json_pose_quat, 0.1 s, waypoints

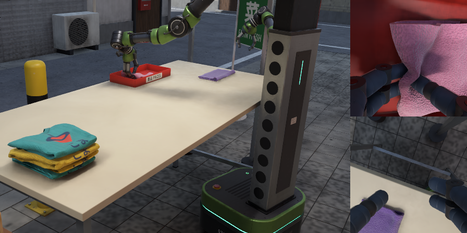R 461 -377 148, 15 4 -99, -77 -63 -14, 47, tips 0 -33 146, 12 31 147, -12 31 147. L 606 391 39, 5 -19 -98, 27 -94 20, 1, tips 0 10 143, 12 -8 145, -12 -9 145. Base. Camera -1133 1636 603, 69 -63 -35, -66 -75 4
{"right": {"position": [0.461, -0.377, 0.148], "rotation": [0.048, -0.900, 0.428, -0.059], "gripper": 0.047, "thumb": [0.000, -0.033, 0.146], "index": [0.012, 0.031, 0.147], "middle": [-0.012, 0.031, 0.147]}, "left": {"position": [0.606, 0.391, 0.039], "rotation": [0.099, 0.986, 0.136, 0.013], "gripper": 0.001, "thumb": [0.000, 0.010, 0.143], "index": [0.012, -0.008, 0.145], "middle": [-0.012, -0.009, 0.145]}, "base": [0.000, 0.000, 0.000]}

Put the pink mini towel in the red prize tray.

{"right": {"position": [0.461, -0.378, 0.147], "rotation": [0.043, -0.901, 0.428, -0.058], "gripper": 0.046, "thumb": [0.000, -0.032, 0.146], "index": [0.012, 0.032, 0.147], "middle": [-0.012, 0.032, 0.147]}, "left": {"position": [0.599, 0.415, 0.039], "rotation": [0.093, 0.986, 0.136, 0.011], "gripper": 0.000, "thumb": [0.000, -0.006, 0.135], "index": [0.012, 0.003, 0.140], "middle": [-0.012, 0.003, 0.139]}}
